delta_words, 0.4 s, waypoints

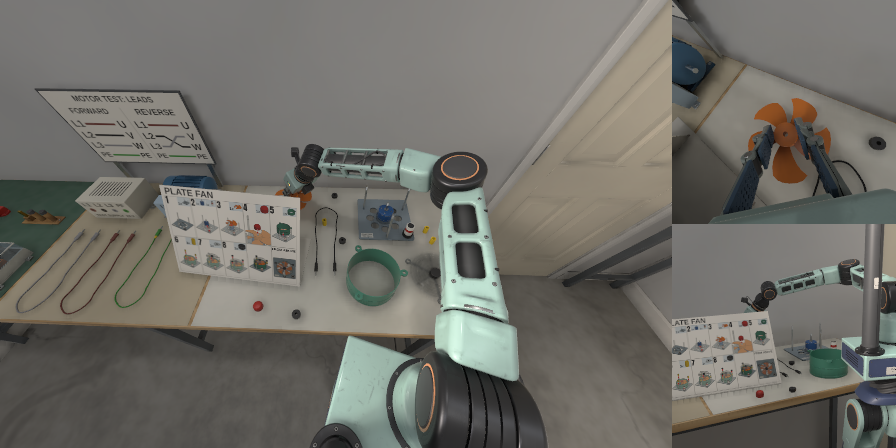R -168 599 630, -38 81 44, 76 0 65, 38. Base. Camera 710, 0 79 62, 100 0 0

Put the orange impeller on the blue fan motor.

R right 86 up 111 near 46 tipnear 1 cw 13 close 9
